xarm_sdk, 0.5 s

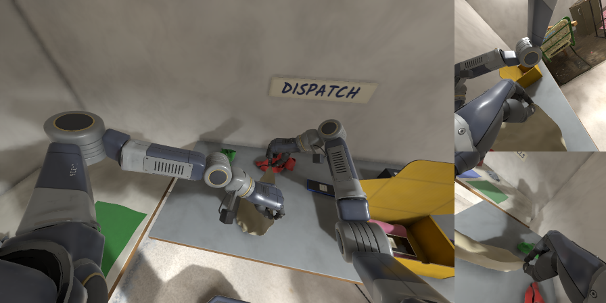R 592 -76 205, 3 23 -97, 14 96 23, 0, tips 14 33 124, 17 47 124, 7 45 62, -10 43 56, -22 42 51. L 370 -73 205, 2 -23 -97, -5 97 -23, 0, tips 15 -47 123, 16 -62 125, 7 -45 63, -10 -43 56, -22 -42 51. Base. Head 10 42. Camera 117 15 681, 73 13 -67, 17 -98 0
right.set_servo_cartesian([592.4, -76.1, 205.5, 166.7, 0.0, 171.6])
right.set_gripper_position(0)
right.move_thumb(14.2, 32.7, 124.0)
right.move_index(17.4, 46.8, 124.2)
right.move_middle(6.6, 45.3, 62.3)
right.move_ring(-10.0, 42.7, 55.8)
right.move_little(-21.7, 42.0, 50.9)
left.set_servo_cartesian([369.7, -73.4, 204.7, -166.7, 0.2, -176.8])
left.set_gripper_position(0)
left.move_thumb(14.5, -46.9, 123.0)
left.move_index(15.6, -62.0, 124.9)
left.move_middle(6.9, -45.2, 62.5)
left.move_ring(-10.0, -43.1, 56.0)
left.move_little(-21.9, -42.1, 50.9)
base.move(0.0, 0.0, 0.0)
head.move(10.0, 42.1)

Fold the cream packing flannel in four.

right.set_servo_cartesian([592.4, -40.8, 247.4, 163.8, 0.0, 171.0])
right.move_thumb(15.7, 43.1, 120.9)
right.move_index(19.0, 37.5, 120.5)
right.move_middle(6.6, 45.0, 62.6)
right.move_ring(-10.1, 42.9, 55.6)
right.move_little(-21.3, 41.8, 51.1)
left.set_servo_cartesian([369.9, -38.0, 247.1, -166.3, 0.1, -176.7])
left.set_gripper_position(4)
left.move_thumb(15.8, -52.8, 120.8)
left.move_index(16.6, -55.1, 122.9)
left.move_ring(-10.1, -42.6, 55.7)
left.move_little(-21.5, -42.1, 50.9)
